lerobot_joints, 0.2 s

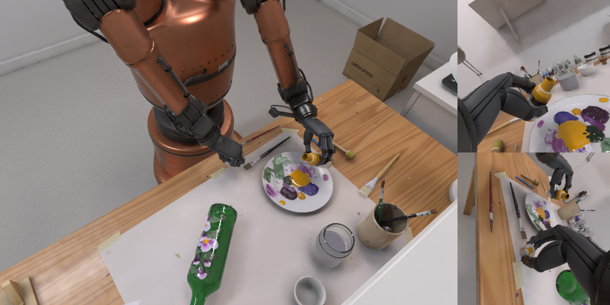R joints 13 66 0 109 -27 -24 -30, 463 -106 793, 0 0 -100, 77 64 0, 18, tips 13 24 104, 20 55 105, 6 54 104, -8 37 47. L joints -24 94 -41 91 3 -72 47, 616 69 841, 58 -40 -71, -80 -15 -57, 28, tips 13 -19 104, 20 -59 105, 6 -60 105, -8 -36 47. Torso joints 205. Camera 841 -376 1490, -47 33 -82, 57 82 0
{"right_j1.pos": 13.4, "right_j2.pos": 66.2, "right_j3.pos": 0.5, "right_j4.pos": 109.3, "right_j5.pos": -27.5, "right_j6.pos": -23.7, "right_j7.pos": -30.4, "right_grip.pos": 23, "right_thumb_x.pos": 12.9, "right_thumb_y.pos": 23.8, "right_thumb_z.pos": 103.7, "right_index_x.pos": 20.0, "right_index_y.pos": 55.3, "right_index_z.pos": 105.3, "right_middle_x.pos": 5.6, "right_middle_y.pos": 53.9, "right_middle_z.pos": 104.5, "right_ring_x.pos": -8.4, "right_ring_y.pos": 36.6, "right_ring_z.pos": 46.5, "left_j1.pos": -23.5, "left_j2.pos": 94.3, "left_j3.pos": -40.6, "left_j4.pos": 90.8, "left_j5.pos": 3.1, "left_j6.pos": -71.7, "left_j7.pos": 47.3, "left_grip.pos": 35, "left_thumb_x.pos": 12.6, "left_thumb_y.pos": -18.8, "left_thumb_z.pos": 104.4, "left_index_x.pos": 19.7, "left_index_y.pos": -59.3, "left_index_z.pos": 105.1, "left_middle_x.pos": 5.8, "left_middle_y.pos": -59.7, "left_middle_z.pos": 105.0, "left_ring_x.pos": -8.3, "left_ring_y.pos": -35.9, "left_ring_z.pos": 47.2, "t1.pos": 205.0}

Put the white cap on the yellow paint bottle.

{"right_j1.pos": 13.8, "right_j2.pos": 60.4, "right_j3.pos": 1.6, "right_j4.pos": 112.6, "right_j5.pos": -28.2, "right_j6.pos": -21.1, "right_j7.pos": -29.6, "right_grip.pos": 4, "right_thumb_x.pos": 13.7, "right_thumb_y.pos": 36.5, "right_thumb_z.pos": 99.9, "right_index_x.pos": 18.9, "right_index_y.pos": 46.6, "right_index_z.pos": 102.7, "right_middle_x.pos": 5.0, "right_middle_y.pos": 49.4, "right_middle_z.pos": 103.0, "right_ring_x.pos": -8.4, "right_ring_y.pos": 36.2, "right_ring_z.pos": 46.5, "left_j1.pos": -20.9, "left_j2.pos": 92.2, "left_j3.pos": -38.1, "left_j4.pos": 90.8, "left_j5.pos": -1.6, "left_j6.pos": -72.0, "left_j7.pos": 54.1, "left_grip.pos": 17, "left_thumb_x.pos": 14.4, "left_thumb_y.pos": -35.0, "left_thumb_z.pos": 100.2, "left_index_x.pos": 18.6, "left_index_y.pos": -50.9, "left_index_z.pos": 103.0, "left_middle_x.pos": 5.3, "left_middle_y.pos": -51.2, "left_middle_z.pos": 102.3, "left_ring_x.pos": -8.3, "left_ring_y.pos": -36.0, "left_ring_z.pos": 47.2, "t1.pos": 205.0}
